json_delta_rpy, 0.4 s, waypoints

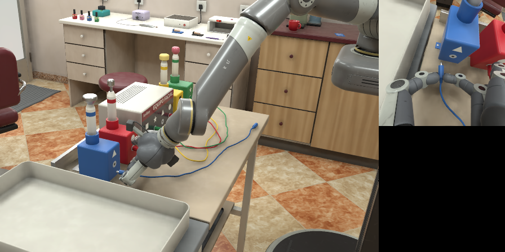R 618 540 43, 66 1 -75, 18 -97 14, 6, tips 0 -17 158, 30 116 164, 0 12 160, -30 115 165. Camera 77 1376 651, 36 -83 -42, -91 -42 5

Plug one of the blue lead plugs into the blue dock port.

{"arm": {"position": {"x": -24.8, "y": -11.7, "z": 23.1}, "rotation": {"roll": -9.2, "pitch": -1.8, "yaw": -7.9}, "grip": 0.00, "thumb": {"thumb_x": 0.0, "thumb_y": 9.6, "thumb_z": -4.8}, "index": {"index_x": 0.0, "index_y": -3.5, "index_z": 2.0}, "middle": {"middle_x": 0.0, "middle_y": -14.5, "middle_z": -7.4}, "ring": {"ring_x": 0.0, "ring_y": 0.2, "ring_z": -0.1}}}
